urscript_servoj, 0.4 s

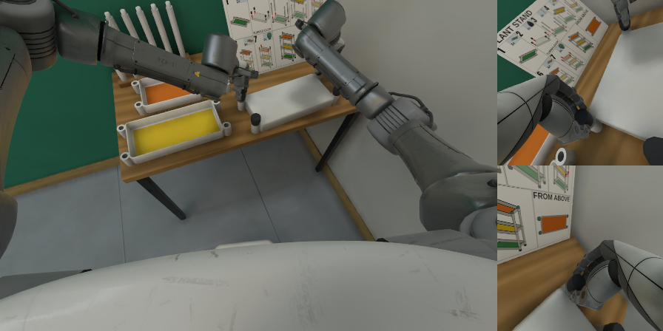R joints 49 32 -35 71 16 -91 79, 792 -347 73, 1 2 -100, 64 -77 -1, 26, tips 15 29 134, 26 71 136, 6 70 135, -11 45 61. L joints 90 32 -107 97 44 -47 91, 686 -37 73, -1 1 -100, -94 35 2, 26, tips 15 -29 134, 25 -72 136, 6 -71 135, -11 -45 61. Torso joints 530. Base. Head -6 61. Camera 121 -8 590, 47 -5 -88, -10 -100 0
servoj([0.8581, 0.5521, -0.6092, 1.2430, 0.2751, -1.5879, 1.3752]) # right
rq_move(192) # right
set_thumb([0.015, 0.029, 0.134]) # right
set_index([0.026, 0.071, 0.136]) # right
set_middle([0.006, 0.070, 0.135]) # right
set_ring([-0.011, 0.045, 0.061]) # right
servoj([1.5631, 0.5564, -1.8684, 1.6968, 0.7697, -0.8181, 1.5881]) # left
rq_move(191) # left
set_thumb([0.015, -0.029, 0.134]) # left
set_index([0.025, -0.072, 0.136]) # left
set_middle([0.006, -0.071, 0.135]) # left
set_ring([-0.011, -0.045, 0.061]) # left
set_torso([0.530])
set_base([0.000, 0.000, 0.0000])
set_head([-0.0989, 1.0695])

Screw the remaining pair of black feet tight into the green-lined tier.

servoj([1.0183, 0.3791, -0.5732, 0.8657, 0.1737, -1.8149, 1.7915]) # right
rq_move(228) # right
set_thumb([0.015, 0.042, 0.131]) # right
set_index([0.025, 0.065, 0.134]) # right
set_middle([0.006, 0.065, 0.133]) # right
set_ring([-0.011, 0.046, 0.060]) # right
servoj([1.7130, 0.5564, -2.1016, 1.6156, 1.0706, -0.2264, 0.9520]) # left
rq_move(227) # left
set_thumb([0.016, -0.041, 0.130]) # left
set_index([0.025, -0.065, 0.134]) # left
set_middle([0.006, -0.066, 0.133]) # left
set_ring([-0.011, -0.047, 0.060]) # left
set_torso([0.529])
